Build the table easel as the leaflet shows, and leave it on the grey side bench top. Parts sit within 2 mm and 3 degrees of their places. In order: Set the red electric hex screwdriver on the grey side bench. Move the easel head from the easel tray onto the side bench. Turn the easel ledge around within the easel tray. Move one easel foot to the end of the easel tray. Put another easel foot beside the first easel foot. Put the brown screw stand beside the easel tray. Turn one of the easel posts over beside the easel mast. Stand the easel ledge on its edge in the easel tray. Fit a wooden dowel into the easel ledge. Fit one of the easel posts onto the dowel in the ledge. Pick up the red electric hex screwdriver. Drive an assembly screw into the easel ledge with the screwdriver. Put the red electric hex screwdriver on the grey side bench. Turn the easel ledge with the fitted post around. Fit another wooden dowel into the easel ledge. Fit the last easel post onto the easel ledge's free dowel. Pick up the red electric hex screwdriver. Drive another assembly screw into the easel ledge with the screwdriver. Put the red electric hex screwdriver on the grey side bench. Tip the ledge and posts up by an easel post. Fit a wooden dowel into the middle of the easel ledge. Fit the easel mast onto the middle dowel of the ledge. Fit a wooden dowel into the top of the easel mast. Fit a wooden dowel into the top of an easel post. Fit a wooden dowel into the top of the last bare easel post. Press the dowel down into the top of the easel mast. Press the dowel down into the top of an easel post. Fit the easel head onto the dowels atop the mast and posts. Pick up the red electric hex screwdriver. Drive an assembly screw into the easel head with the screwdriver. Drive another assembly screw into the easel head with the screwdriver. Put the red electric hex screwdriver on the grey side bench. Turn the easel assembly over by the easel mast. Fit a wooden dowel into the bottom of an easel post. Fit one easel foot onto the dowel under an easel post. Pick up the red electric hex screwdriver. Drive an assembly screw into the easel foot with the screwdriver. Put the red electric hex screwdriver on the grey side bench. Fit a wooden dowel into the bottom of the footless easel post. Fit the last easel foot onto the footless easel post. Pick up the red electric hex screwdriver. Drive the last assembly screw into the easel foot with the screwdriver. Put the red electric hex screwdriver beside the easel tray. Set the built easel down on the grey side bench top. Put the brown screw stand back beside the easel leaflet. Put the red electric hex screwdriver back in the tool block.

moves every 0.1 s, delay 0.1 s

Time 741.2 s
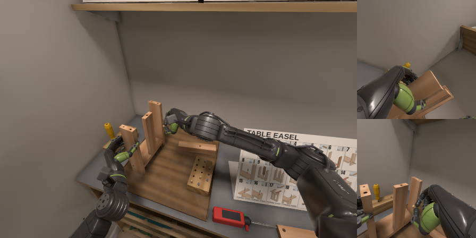C538 R483594358440577521494469595000t518537606i519555608m507544568r490542560l479541554e584589307 L452601345543499590590501457053t515488624i521420625m504419625r488419622l473424609e412628234 E487538

R485485504494510514500
R485485505494510514500
R484486506494510514500
R484486506493510514500e476506505
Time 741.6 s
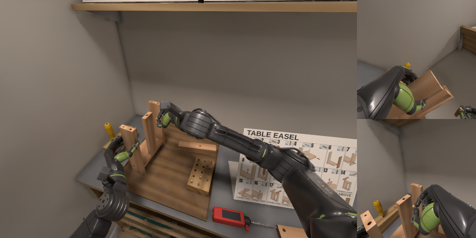C538 R476587361428565524514479597000t518537606i519555608m507544568r490542560l479541554e575594309 L452601345543499590590501457053t515488624i521420625m504419625r488419622l473424609e412628234 E487538

R485487506493510513500e476505505
R485487507494510513500e475506503
R486490506495509512500e477506502
R489492506496507510500
